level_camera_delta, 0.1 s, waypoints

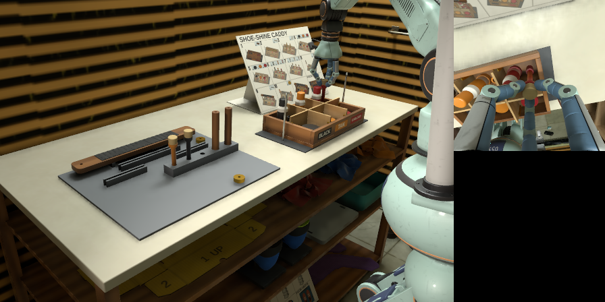R 360 401 1452, 0 100 0, 100 0 2, 17, tips 0 -16 146, 15 9 146, -13 8 146. Base. Camera 527, 1 43 91, 100 -2 0

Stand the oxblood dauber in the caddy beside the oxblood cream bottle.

R500507500500499500485t501507497i489492494m509496495 B500500500
